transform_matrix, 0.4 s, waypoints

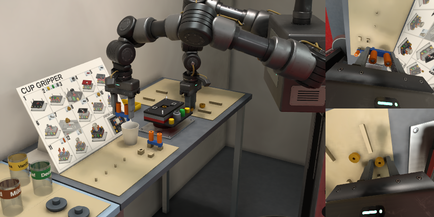R 431 -168 15, 0 0 -100, 47 88 0, 36. L 661 219 150, 0 0 -100, 88 -47 0, 55. Base. Camera 455 1579 728, 5 -92 -38, -100 -5 0
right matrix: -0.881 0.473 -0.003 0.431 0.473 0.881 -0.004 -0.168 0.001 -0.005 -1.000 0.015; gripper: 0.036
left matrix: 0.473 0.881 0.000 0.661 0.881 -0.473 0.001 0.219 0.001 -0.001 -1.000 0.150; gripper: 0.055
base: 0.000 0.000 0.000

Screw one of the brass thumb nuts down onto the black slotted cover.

right matrix: -0.885 0.465 -0.003 0.431 0.465 0.885 -0.004 -0.168 0.001 -0.005 -1.000 0.015; gripper: 0.014
left gripper: 0.049
